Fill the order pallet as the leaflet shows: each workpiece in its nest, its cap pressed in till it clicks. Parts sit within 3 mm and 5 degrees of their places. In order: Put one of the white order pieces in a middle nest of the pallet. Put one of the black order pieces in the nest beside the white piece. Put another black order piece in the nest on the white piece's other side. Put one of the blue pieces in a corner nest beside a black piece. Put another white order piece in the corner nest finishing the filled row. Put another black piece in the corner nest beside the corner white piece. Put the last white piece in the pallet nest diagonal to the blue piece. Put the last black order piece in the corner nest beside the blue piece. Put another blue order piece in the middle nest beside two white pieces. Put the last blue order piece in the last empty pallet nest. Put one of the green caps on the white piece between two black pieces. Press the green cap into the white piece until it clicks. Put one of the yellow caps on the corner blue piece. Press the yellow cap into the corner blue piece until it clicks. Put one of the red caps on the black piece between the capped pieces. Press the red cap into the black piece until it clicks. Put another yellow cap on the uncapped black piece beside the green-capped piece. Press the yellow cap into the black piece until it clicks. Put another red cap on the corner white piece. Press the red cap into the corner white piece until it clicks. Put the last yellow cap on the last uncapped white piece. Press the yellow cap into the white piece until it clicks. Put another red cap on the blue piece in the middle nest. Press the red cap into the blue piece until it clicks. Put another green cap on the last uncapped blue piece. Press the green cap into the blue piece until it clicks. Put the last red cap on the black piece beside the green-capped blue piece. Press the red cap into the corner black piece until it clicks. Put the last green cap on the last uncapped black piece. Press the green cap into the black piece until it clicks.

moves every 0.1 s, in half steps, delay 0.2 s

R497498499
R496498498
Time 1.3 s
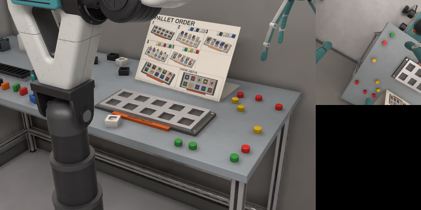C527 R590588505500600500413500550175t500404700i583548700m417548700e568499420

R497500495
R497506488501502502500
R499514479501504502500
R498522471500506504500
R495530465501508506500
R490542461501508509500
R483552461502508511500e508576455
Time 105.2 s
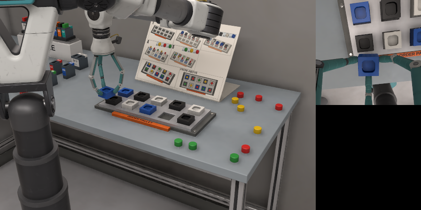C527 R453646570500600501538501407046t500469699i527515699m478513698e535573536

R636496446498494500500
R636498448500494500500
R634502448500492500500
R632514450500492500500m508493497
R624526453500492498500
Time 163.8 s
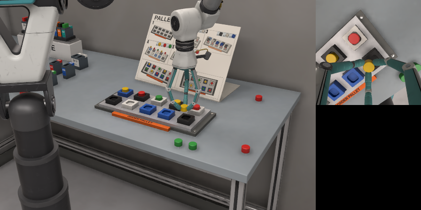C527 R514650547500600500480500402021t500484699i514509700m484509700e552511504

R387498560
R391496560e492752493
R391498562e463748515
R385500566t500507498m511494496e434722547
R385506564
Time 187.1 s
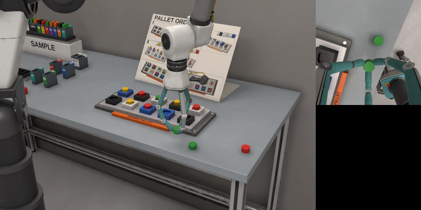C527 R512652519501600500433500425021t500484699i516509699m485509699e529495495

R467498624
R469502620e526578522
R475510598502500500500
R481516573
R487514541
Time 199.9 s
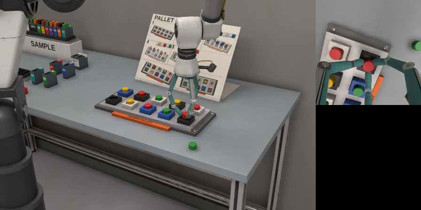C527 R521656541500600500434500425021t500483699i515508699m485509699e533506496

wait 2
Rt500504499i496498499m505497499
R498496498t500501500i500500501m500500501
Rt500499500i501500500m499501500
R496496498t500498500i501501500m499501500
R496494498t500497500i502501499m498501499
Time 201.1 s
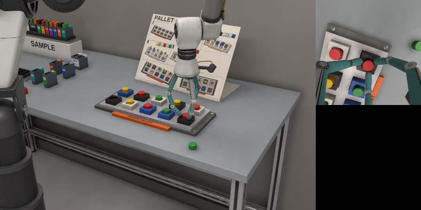C527 R521655540500600500434500425032t500477699i519511699m481511700e533505496

R461498457t500498500
R474512472
R489522489
R496526496
R496520498
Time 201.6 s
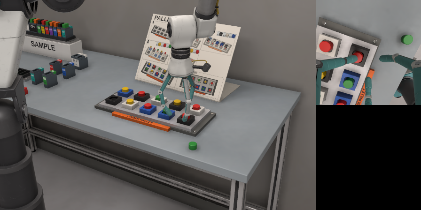C527 R516653534500600500434500425056t500465699i530518699m470517699e531500498

R496518496
Rt500498502
Rt500497502
Rt500496503
hold
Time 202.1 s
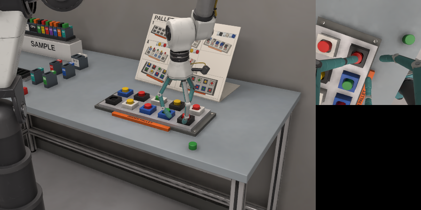C527 R516654535502600502434502425055t500467698i530518699m470517699e531501498

R496508496t500495503
R498496498
R501490490t500495502
R506492474t500495502
R514496447
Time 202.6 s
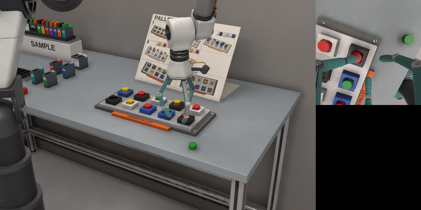C527 R516654534501600501434501425057t500465701i530518699m470517699e531500498

R520500417t500499500
R528504394t500501499
R531508380t500503498
R531512386
R523520407t500502499
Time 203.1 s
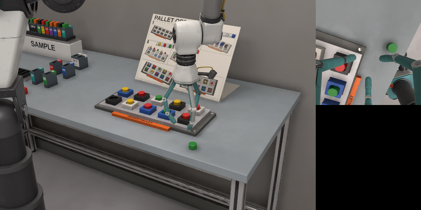C527 R521654519500600500434500425058t500463700i530518699m470517699e530496493

R515520439
R504514468
R499506486
hold
hold
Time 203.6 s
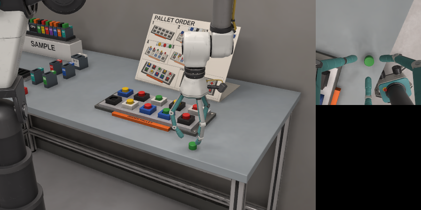C527 R525657506500600500434500425057t500465699i530518699m470517699e531497489

hold
hold
hold
R494500502
hold
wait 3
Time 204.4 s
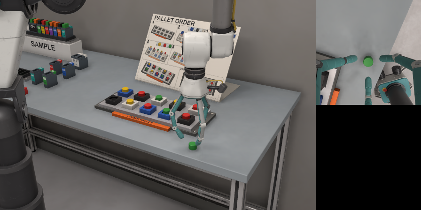C527 R524657506500600500434500425057t500465699i530518699m470517699e531497489

R494526500t500503500i498499500m502499500
R494548500t500508500i493496500m507496500
R494548500t500512500i490494500m510494500
Rt500512500i490494500m510494500
Rt500512500i490494500m510494500
Rt500510500i490494500m510495500
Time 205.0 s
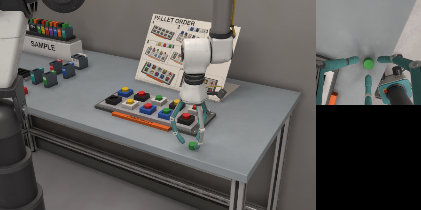C527 R525664507500600500434500425037t500475699i522513699m478512699e532502494

R494500498t500504499i496497499m505497499
Rt500506497i491495496m510495496
Rt500507497i490494496m510494496
Ri490495497
hold
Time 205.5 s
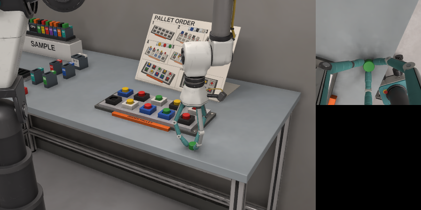C527 R525664506500600500434500425021t500484699i516509699m485509699e532503495

R492496499
R492480499
R492460501
R479432512
R464412529
R440416556
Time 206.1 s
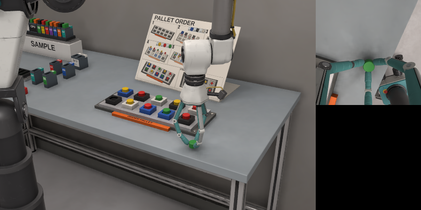C527 R524661507500600500434500425021t500484699i515509699m485508699e531498492

R420436580e467458542
R405462595e470484576
R398482605e477504587
R396492604e481520587
R394498604e488530579
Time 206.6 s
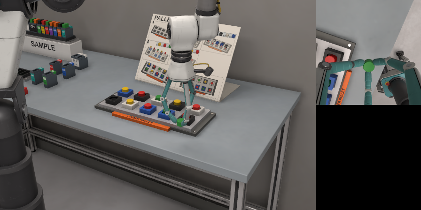C527 R512647520500600500434500425021t500484699i515509699m485508699e523488503

R394500604e488536575
R394500604e488540573
R394498604e482540577
R396498605e472536582
R396498605
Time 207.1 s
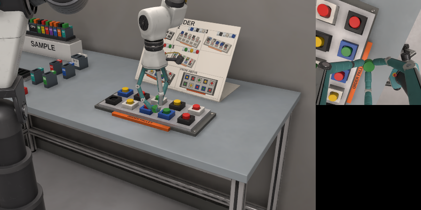C527 R492647542501600499434500425021t500484699i515509699m485508699e518493520

R396498605
R396498605
R396500605
R396506603e454548573
R400514599e455554569
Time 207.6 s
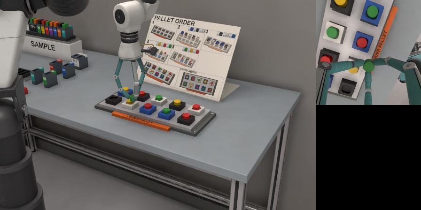C527 R471647564501600499434500425021t500484699i515509699m485508699e506498539

R422526576
R446534550
R470528526502500502500
hold
hold
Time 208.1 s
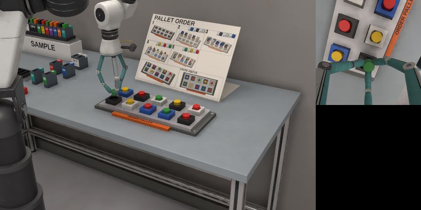C527 R455652580501600499433500425021t500484699i515509699m485508699e497507552

hold
hold
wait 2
R500496496
hold
R500496496
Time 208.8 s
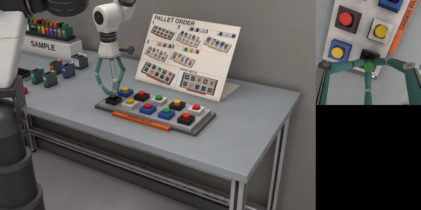C527 R454653581500600500434500425021t500484699i515509699m485508699e497507552

hold
hold
R500500498t500505499i490495496m510495496
R500504498
R500510498
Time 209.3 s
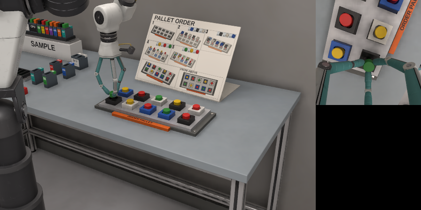C527 R455653581500600500434500425021t500484699i515509699m485508699e497507552

R500514498
R498514498
R498510498
R498506498
hold
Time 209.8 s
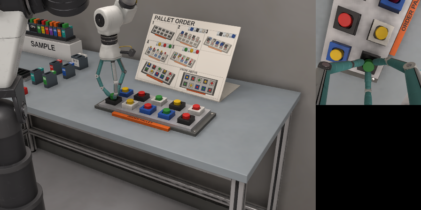C527 R455656581500600500434500425021t500483699i515509699m485508699e496509553

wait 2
R498496498t500505499i493497498m508497498
Rt500502499i498499499m503499499
Rt500499500i501500500m499500500
R498496496t500498500i501500500m499500500
R498492496t500498500i501501500m498501500
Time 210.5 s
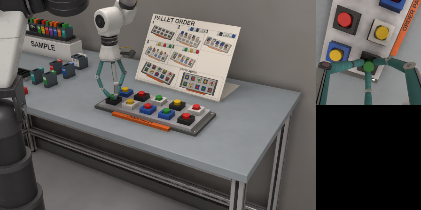C527 R455656581500600500434500425023t500483699i516509699m484509699e496509553

R498488498t500497500i502501500m498501500
R498480502t500494500i505503500m495503500
R493474510t500489500i510506500m491506500
R485476533t500487500i511507500m489507500
R480486553
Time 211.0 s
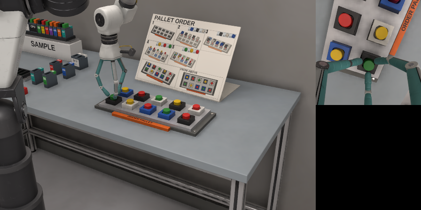C527 R455654581500600500433500425034t500477699i520511699m480511699e497508553

R480500549
R488512529
R495520510
R498522500
R498520498i500500501
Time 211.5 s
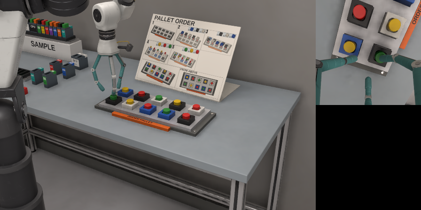C527 R452654589500600499434499425056t500465699i530517698m470517699e494510555

Ri500500502
Ri501501503
Ri500501504
hold
Ri500502505
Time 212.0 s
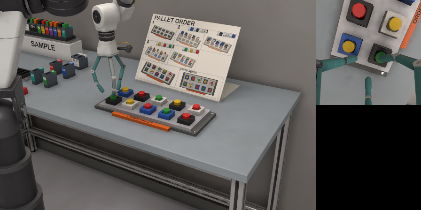C527 R452655589500600498433499425056t500465699i530516697m470517699e494511556

R500508498t500493500i507506505m494504500
R500496498t500491500i510508505m492505500
R498482496i512509504
R500466494i512510503
R499440492i510508501
R498408494i499499498e531452458
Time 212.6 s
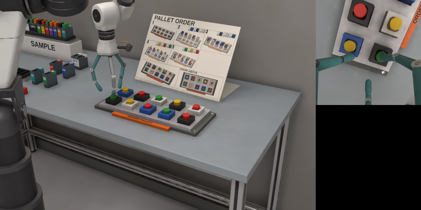C527 R452653589500600498433499425074t500457699i538523702m463522699e495509554

R497386488i496496497e536442447
R496372480i495496498e541438437
R493378457i498498499e539438431
R491394431
R490424417
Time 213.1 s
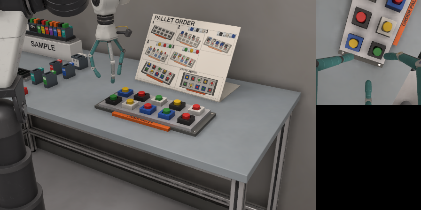C527 R452634587500600500433500425075t500457699i538523700m462522699e501497544

R492454417
R493478435
R495492462
hold
hold
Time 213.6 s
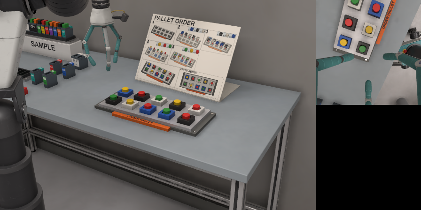C527 R451622573500600500434500425074t500457699i538522699m462522699e504489534

R498498496
hold
hold
hold
hold
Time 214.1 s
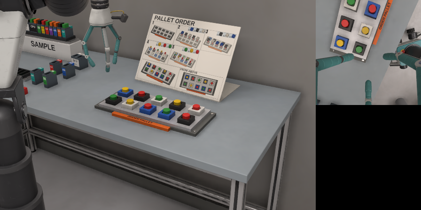C527 R451622572500600500433500425074t500457699i538522699m462522699e505489534

hold
hold
hold
hold
hold
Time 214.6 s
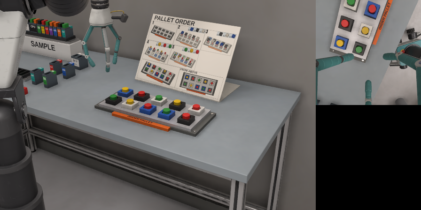C527 R451622572500600500434500425074t500457699i538522699m462522699e505489534

done
